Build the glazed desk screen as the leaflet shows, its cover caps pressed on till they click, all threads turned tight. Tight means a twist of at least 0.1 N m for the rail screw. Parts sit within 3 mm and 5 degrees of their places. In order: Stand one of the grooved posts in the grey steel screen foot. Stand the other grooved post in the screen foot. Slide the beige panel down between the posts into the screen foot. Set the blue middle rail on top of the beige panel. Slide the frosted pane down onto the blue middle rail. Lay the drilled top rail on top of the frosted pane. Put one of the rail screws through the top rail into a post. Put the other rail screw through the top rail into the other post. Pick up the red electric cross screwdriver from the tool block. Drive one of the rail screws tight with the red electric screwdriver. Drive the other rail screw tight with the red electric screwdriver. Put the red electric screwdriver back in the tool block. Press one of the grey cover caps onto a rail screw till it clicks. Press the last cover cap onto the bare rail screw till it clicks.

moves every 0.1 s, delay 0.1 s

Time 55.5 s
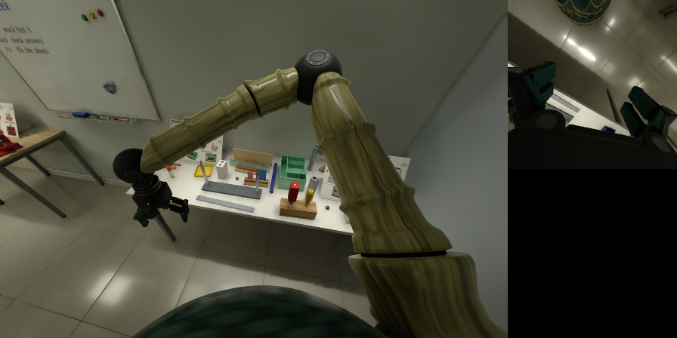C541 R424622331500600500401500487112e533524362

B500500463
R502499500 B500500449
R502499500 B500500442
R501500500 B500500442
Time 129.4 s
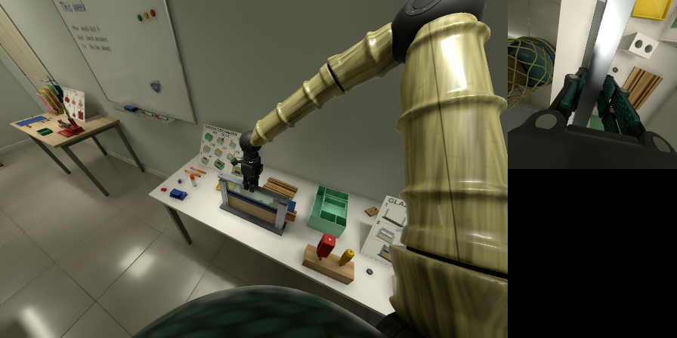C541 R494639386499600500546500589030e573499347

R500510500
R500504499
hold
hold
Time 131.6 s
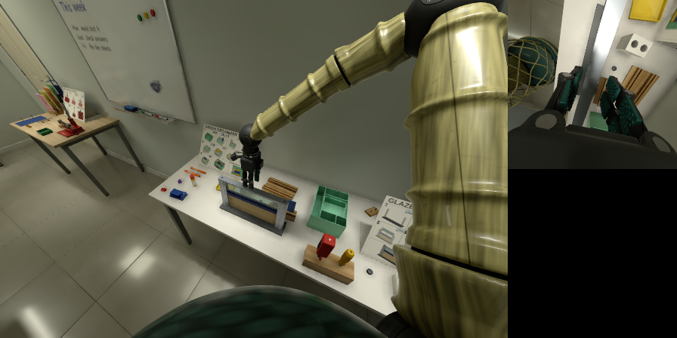C541 R494632385499600500546500589043e575496344

R500500500 B500500482
B500500468
R502499500 B500500455
R502499499 B500500444
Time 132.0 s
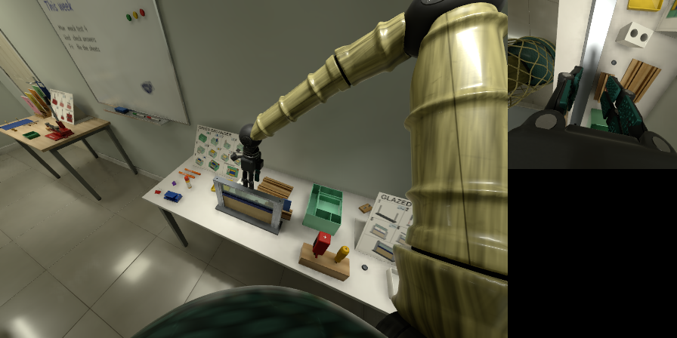C541 R495632385499600500546500589043e575496344

B500500436
R501500499 B500500430
R501500500500501500500 B500500425
B500500424
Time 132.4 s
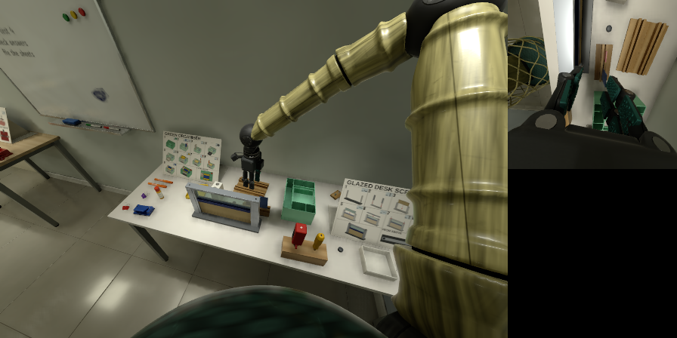C541 R495632385499600500546500589043e576496344

B500500425
B500500430
B500500436
B500500445
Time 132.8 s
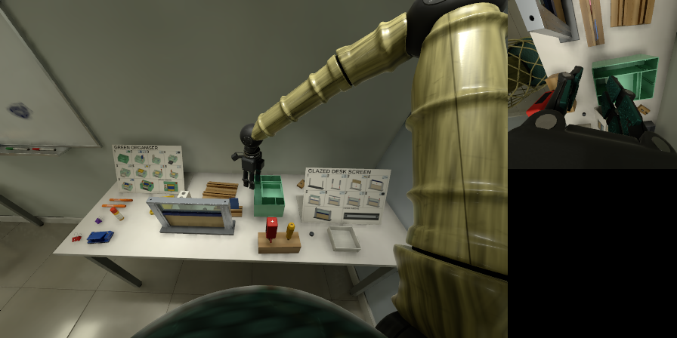C541 R495632385499600500547500588043e576496344

R498500500 B500500455
B500500467
B500500481
R498500500
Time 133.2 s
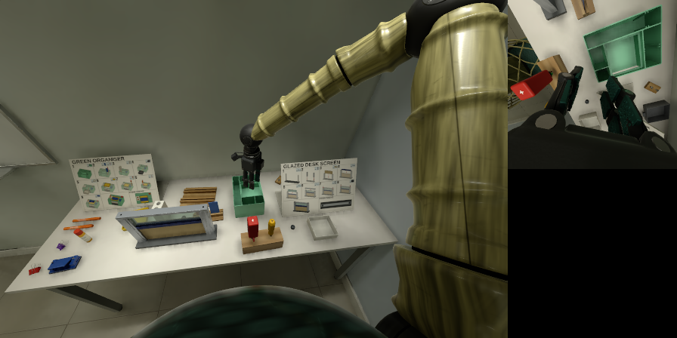C541 R495632386499600500547500588043e575496344

R497500500500499500500
hold
hold
hold
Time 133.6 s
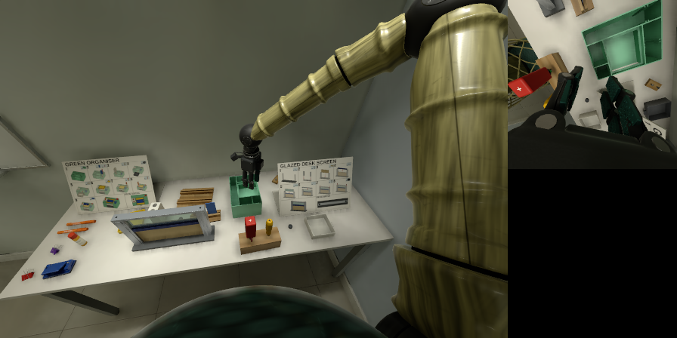C541 R494632385499600500546500589043e576496344

R506492508
R512485518501501501478
R521483529501502502500
R528485537501503503500
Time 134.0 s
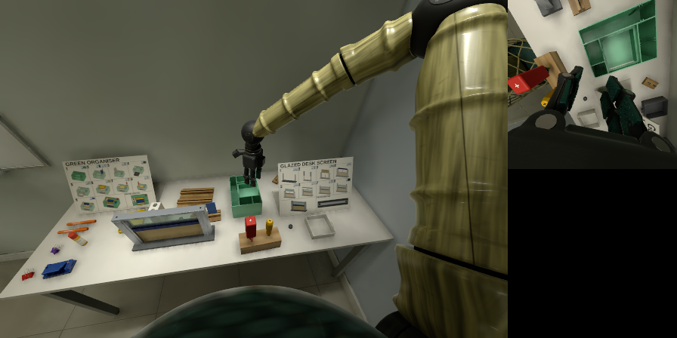C541 R497629389498600501547500588043e580496343

R532487543502503503500
R532488545502503502500
R532489545502502502500e521512500
R532491544502503502500
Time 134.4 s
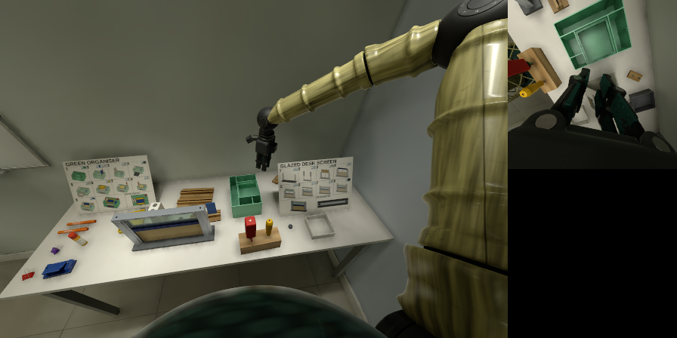C541 R510623406494600503550500586021e592501342

R533494545502503502500
R533497545502503502500
R533504545503503502500
R531511543503503502500
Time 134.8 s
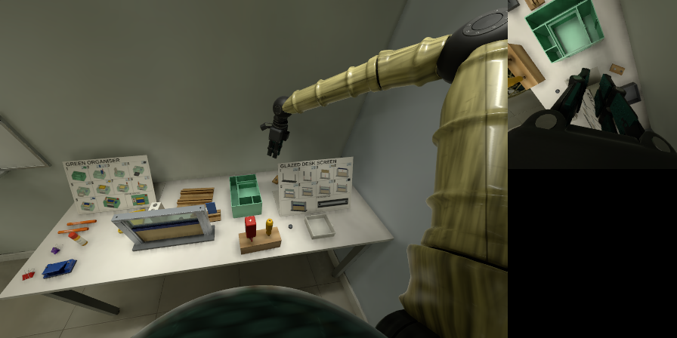C541 R524620426491599505554501584021e600508344

R527523539502502502500
R523534534502502502500
R518545525502502501500e499529515
R511551516502501501500e495528515
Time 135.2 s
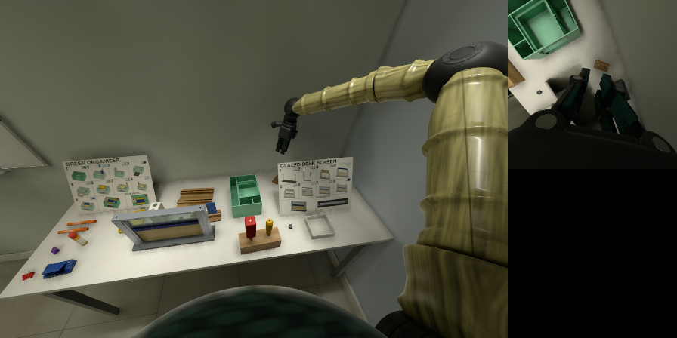C541 R537629443488599508557501582021e604521349

R504555507
R501557502
R499557500
R498556499
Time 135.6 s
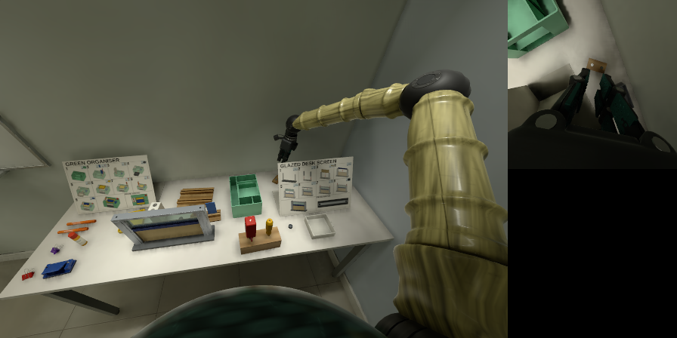C541 R540652448487599509557500582021e602533355

R498551498e490526512
R498544498
R497531499
R498520499
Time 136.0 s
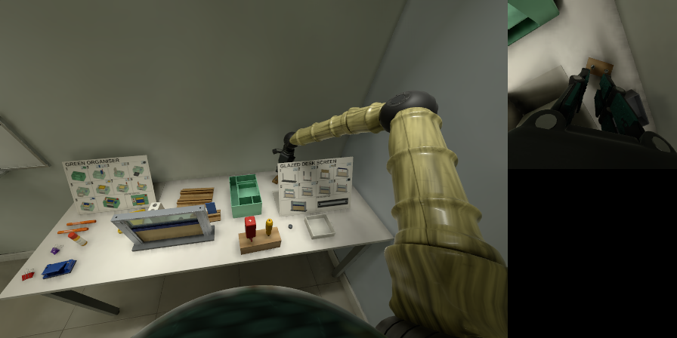C541 R540674448487599509557500582021e598546360

R498508500
R500502499
R500499499
hold
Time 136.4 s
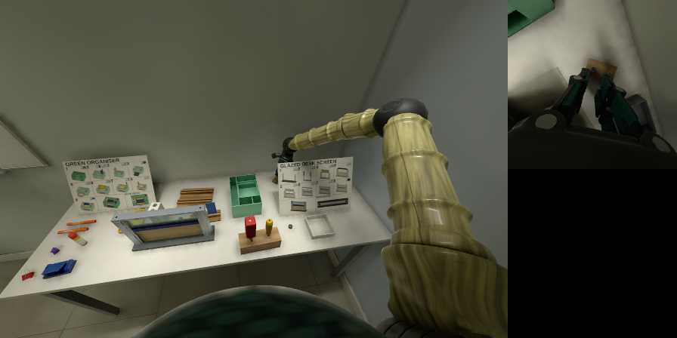C541 R540679448487599510557500582021e597549362

hold
hold
hold
R498510500
R496520501
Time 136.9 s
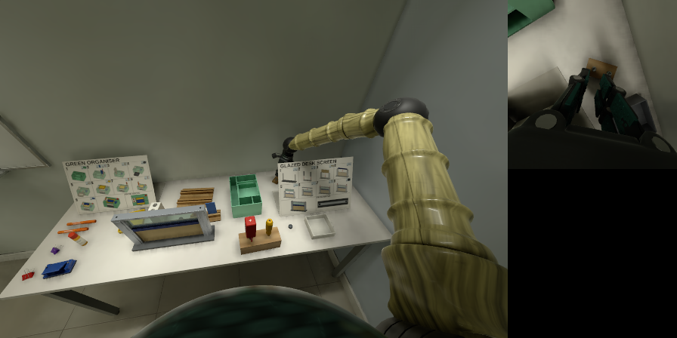C541 R540679448487599510557499582021e597549362

R496526501
R496524502
R497520501501501500500
R498514501
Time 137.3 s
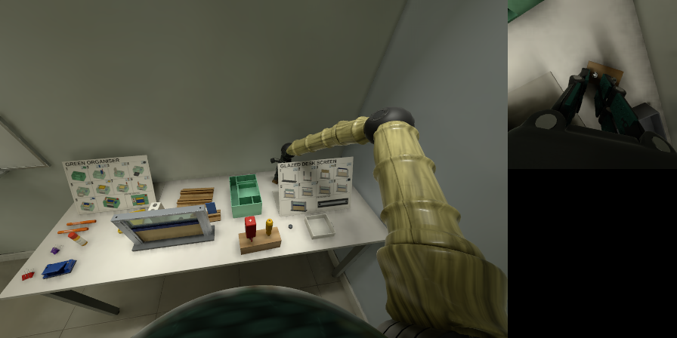C541 R538690449487599509557500582021e595556364

R499507500
hold
hold
hold
R499499500500500500479
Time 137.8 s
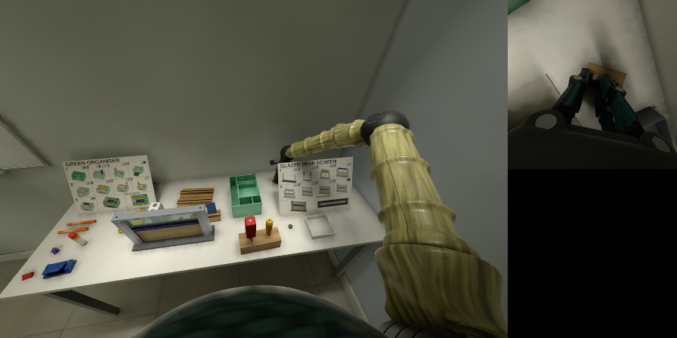C541 R538693449487599510558499582021e593559365

hold
hold
hold
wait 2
R500488500e499489499
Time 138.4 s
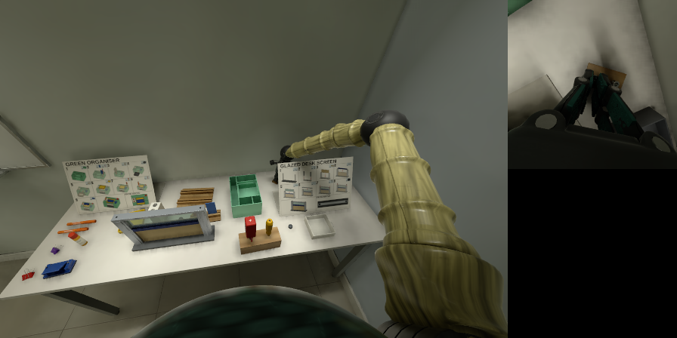C541 R538693449487599510558499582010e593559365

R500474500
R499459500
R500452499
R500445500
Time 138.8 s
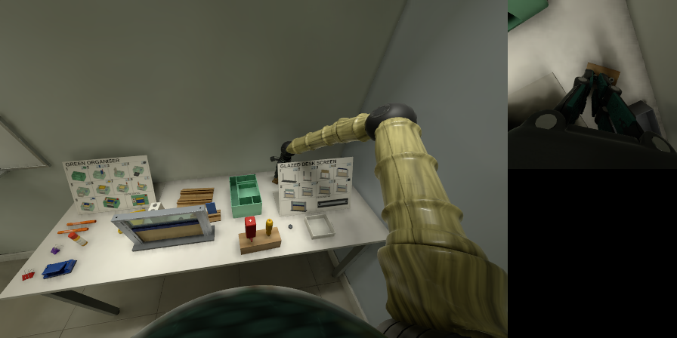C541 R538683449487599511558499582010e595552363

R499444500
R499444500e506467488
R499444499
R497444496
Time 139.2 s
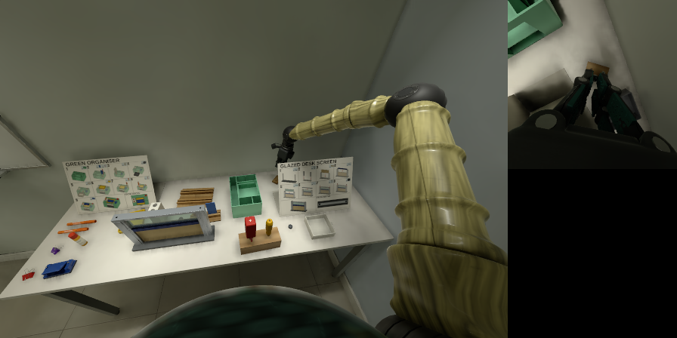C541 R538660449487599511558499581010e599538358

R496445493
R492447488
R487450482499502500500e501465483
R481457473499503499500e498464483
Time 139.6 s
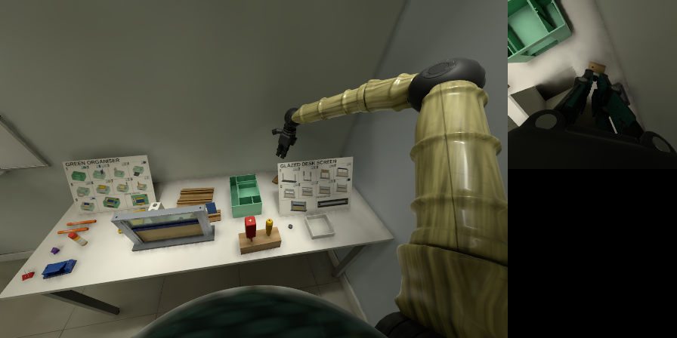C541 R536637446487599511558499581010e603524351

R476465465499503499500e498466482
R472477459500503500500e495469484
R470486456499503500500
R469494454499503500500
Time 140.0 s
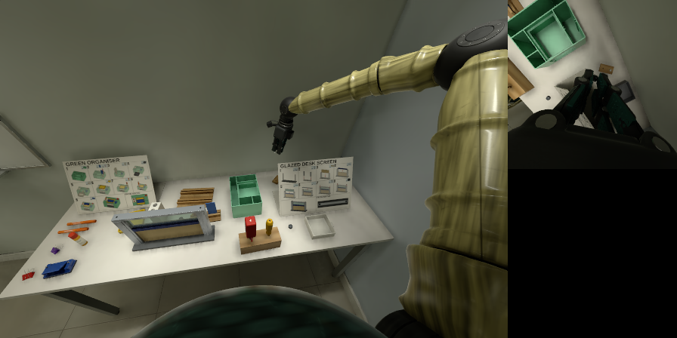C541 R529623434488599511561499579010e602509344

R469500455499504500500
R471506457499504500500
R476511463499503500500e480484496
R484516475
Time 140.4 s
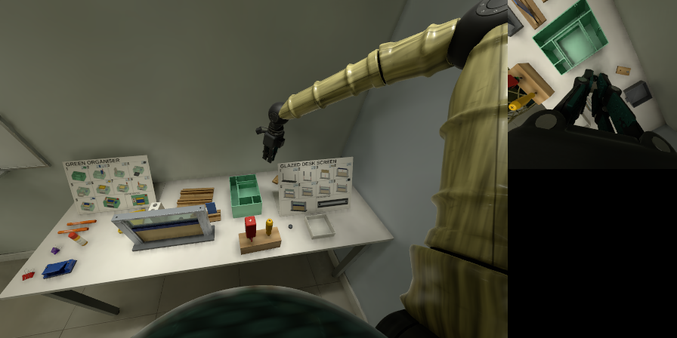C541 R514621413489599512566499575010e596499340

R491516487500501501500
R496510496
hold
R499500500
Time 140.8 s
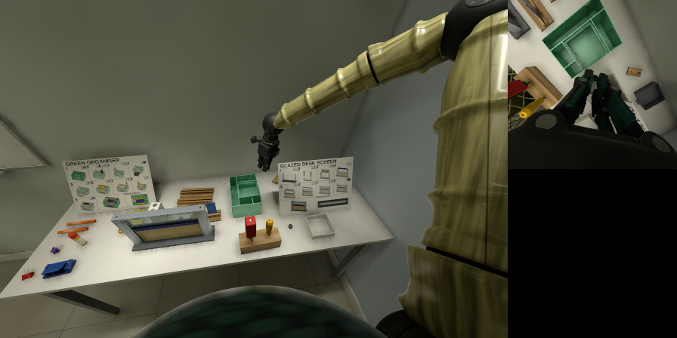C541 R510627406488599512567499574010e590497340

hold
hold
B500500505
B500500514
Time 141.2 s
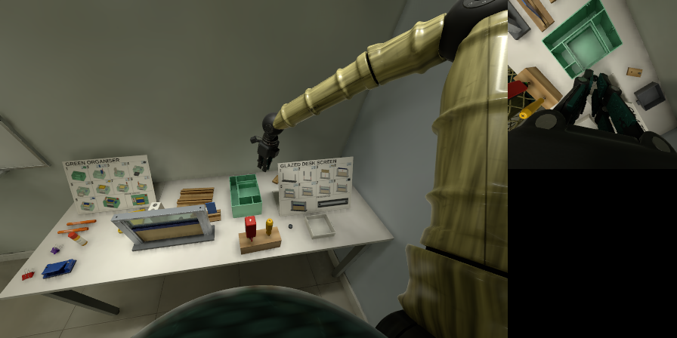C541 R509627406488599512568499574010e590497340

B500500525
R497500500 B500500536
B500500546
B500500555
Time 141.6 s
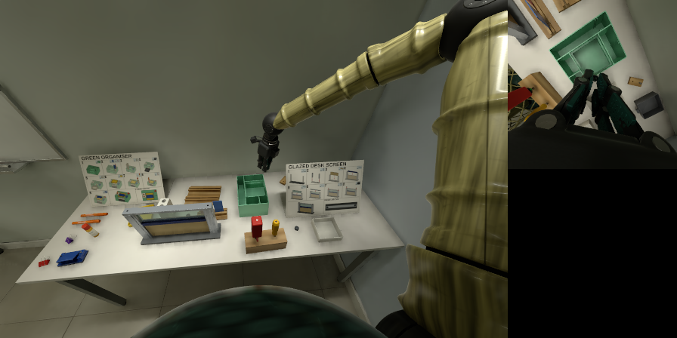C541 R509627406488599512567500574010e590497340

R499499500 B500500562
B500500569
R498500499500499499500 B500500574
R498500499 B500500577
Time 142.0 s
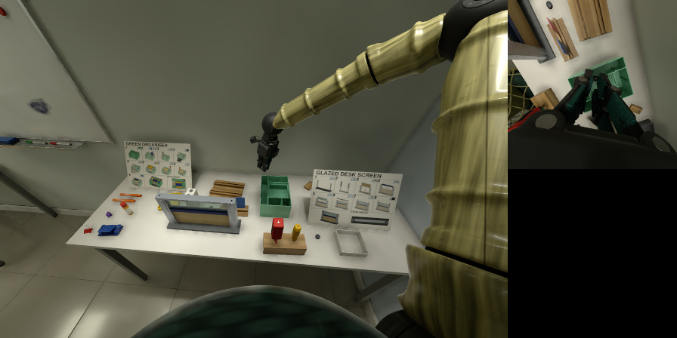C541 R509627406488599512567500574010e590497340

R499500500500500500500 B500500580
R499499500 B500500581
B500500580
B500500577
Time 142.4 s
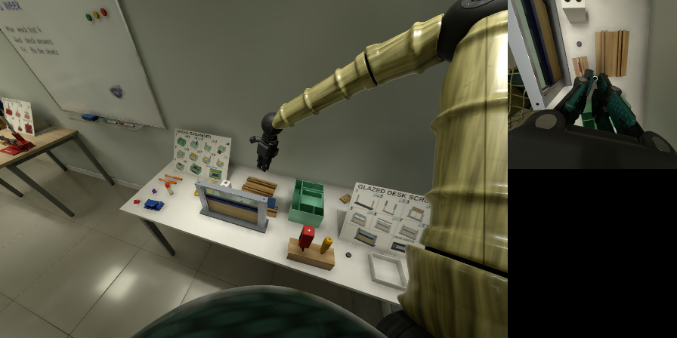C541 R509627406488599511567499574010e590497341

B500500574
B500500568
R501500499 B500500562
B500500555
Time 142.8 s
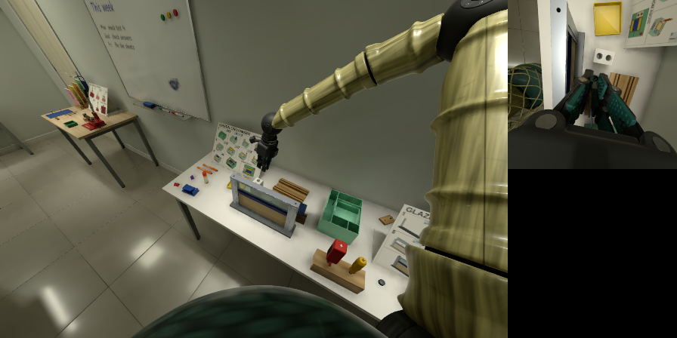C541 R509627406489599511567499574010e590497341

B500500546
B500500535
R501499499 B500500525
R502499499 B500500515
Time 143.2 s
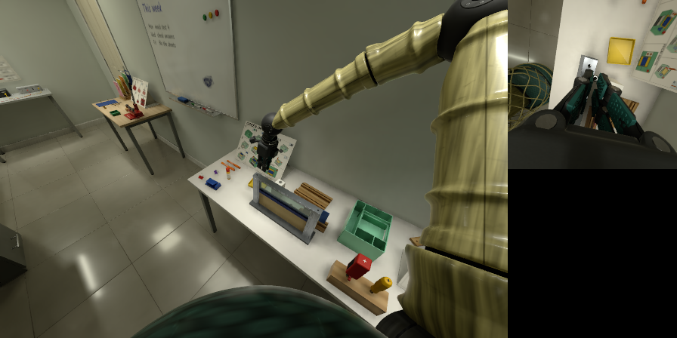C541 R509627406489599511567499574010e590497340

R503499500
R502500500
hold
hold
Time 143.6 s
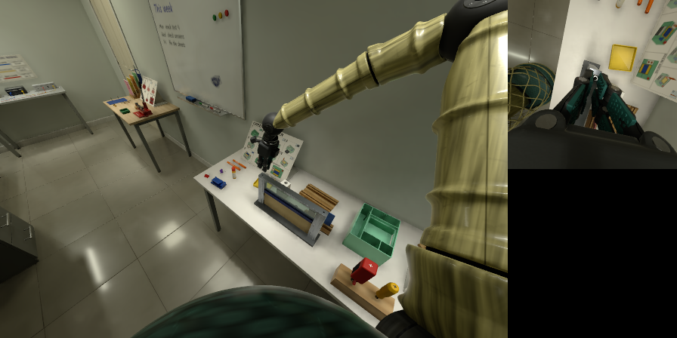C541 R510627406488599511567499574010e590497340

hold
R503494499500501500500
R507490499
R506497499500501500500
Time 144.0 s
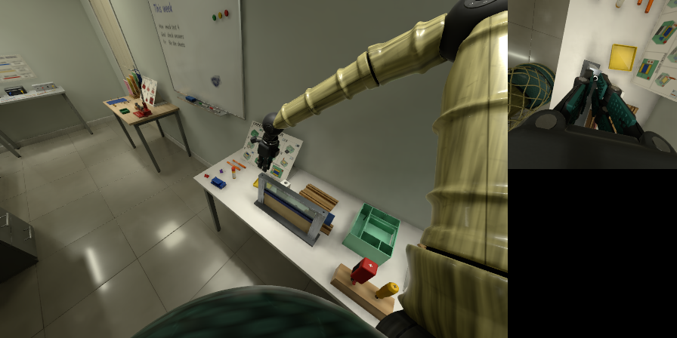C541 R510627406488599511567499574010e591497340

R502507499
R499508500
hold
hold
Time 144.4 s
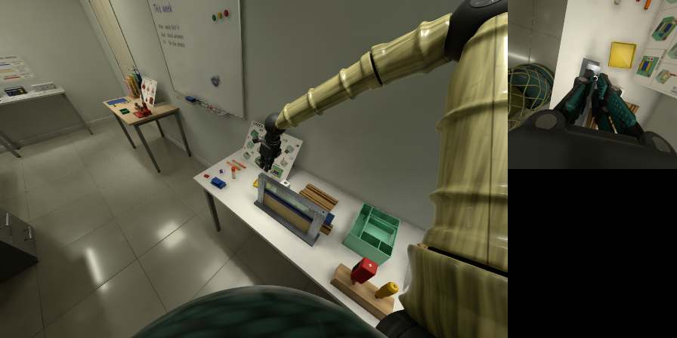C541 R512627405489599511568500573010e592497339

hold
R500500500
hold
R499500500
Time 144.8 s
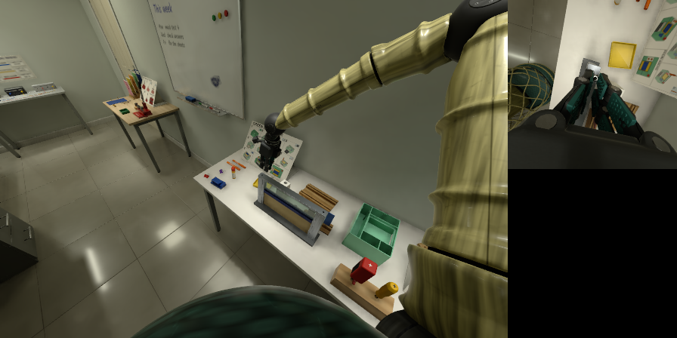C541 R512627406489599512568499573010e592497340

hold
hold
hold
R499510500
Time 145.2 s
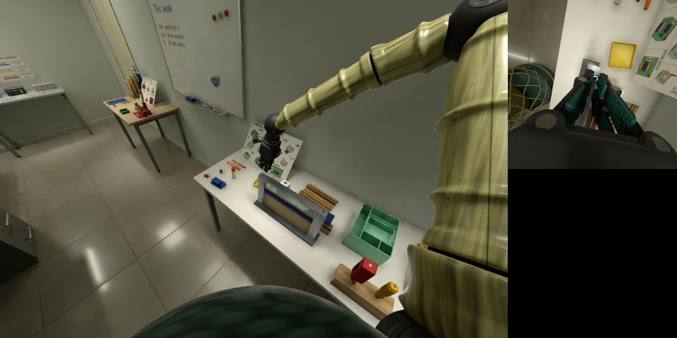C541 R511627406489599511568499573010e592497340

R499520500
R500523500
R500518500
R500512499
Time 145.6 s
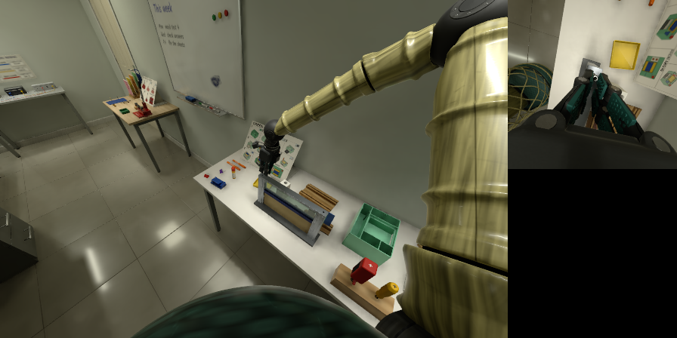C541 R512635406489599511568499573010e590500342

R500508499
hold
hold
hold
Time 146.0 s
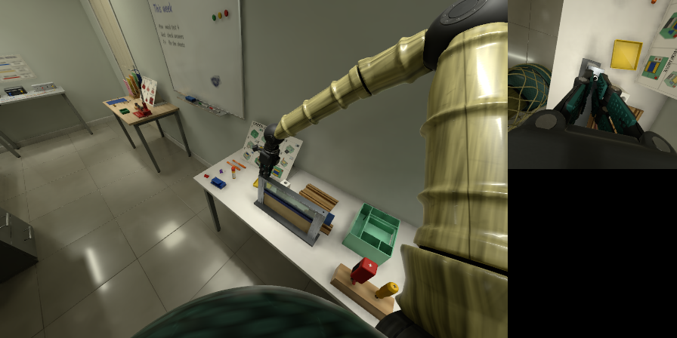C541 R511638406489599512568499573010e589502344

hold
R499503500
R499506500
R500507500
R500506500
